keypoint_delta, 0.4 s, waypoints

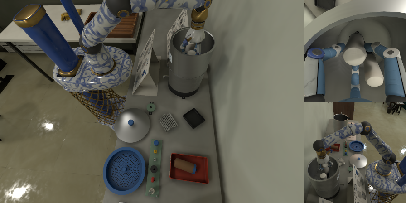R 179 543 591, -1 99 -10, -34 9 94, 43, tips 0 -32 147, 26 14 146, -24 14 145. Camera 1593, -6 87 48, 100 7 0

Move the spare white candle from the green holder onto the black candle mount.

R501503507455495501542499468t500514495i484491493m513492496
